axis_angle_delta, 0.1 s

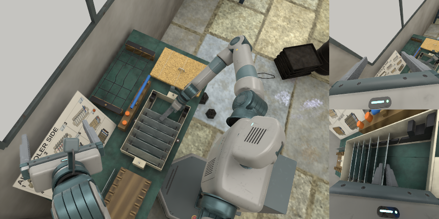R 416 -231 28, 38 57 -73, -3 -78 -62, 13. L 576 198 848, 66 -44 -61, -69 -68 -25, 128. Base. Camera 308 267 1460, 8 -36 -93, -92 -39 7

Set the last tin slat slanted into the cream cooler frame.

right position: 0.1 -0.7 0.7
left position: 0.0 0.0 0.0; rotation: -0.95 0.33 -0.02 0.1
base: 0.0 0.0 0.0
